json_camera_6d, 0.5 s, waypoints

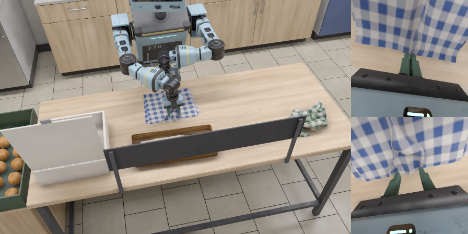R -9 -18 1902, 4 70 71, 98 -16 10, 46. L -56 -187 2052, 5 75 66, -98 16 -11, 3. Base. Camera 1386, -3 -70 -71
{"right": {"position": [-0.009, -0.018, 1.902], "rotation": [-0.187, -0.691, 0.699, 0.981, -0.163, 0.101], "gripper": 0.046}, "left": {"position": [-0.056, -0.187, 2.052], "rotation": [0.190, 0.646, -0.739, -0.980, 0.164, -0.109], "gripper": 0.003}, "base": [0.000, 0.000, 0.000]}

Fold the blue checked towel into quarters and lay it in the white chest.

{"right": {"position": [-0.010, -0.003, 1.921], "rotation": [-0.188, -0.690, 0.699, 0.981, -0.164, 0.101], "gripper": 0.043}, "left": {"position": [-0.056, -0.187, 2.052], "rotation": [0.190, 0.646, -0.739, -0.981, 0.163, -0.109], "gripper": 0.005}, "base": [0.000, 0.000, 0.000]}
